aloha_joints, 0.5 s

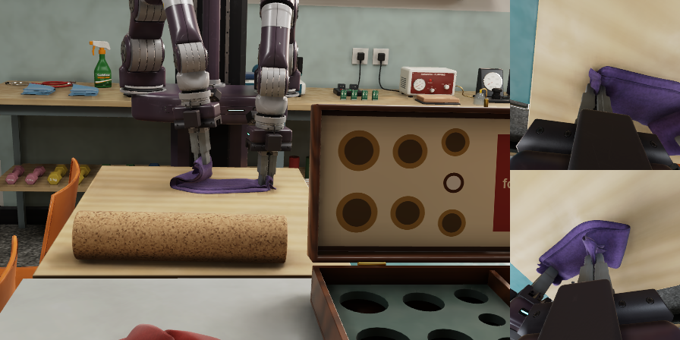R joints -20 33 18 89 10 35 30, 476 -17 866, 4 12 -99, -31 -94 -13, 6. L joints -7 34 23 92 4 30 16, 469 129 815, 1 -3 -100, 21 -98 3, 7. Torso joints 643. Base. Camera 1866 -6 1211, -96 7 -26, 7 100 3
[-0.130, 0.597, 0.405, 1.602, 0.064, 0.528, 0.283, 0.07, -0.341, 0.567, 0.319, 1.562, 0.176, 0.618, 0.521, 0.07, 0.643, 0.000, 0.000, 0.000]

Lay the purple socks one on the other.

[-0.131, 0.605, 0.407, 1.598, 0.064, 0.523, 0.284, 0.08, -0.392, 0.674, 0.324, 1.474, 0.204, 0.578, 0.499, 0.12, 0.643, 0.000, 0.000, 0.000]
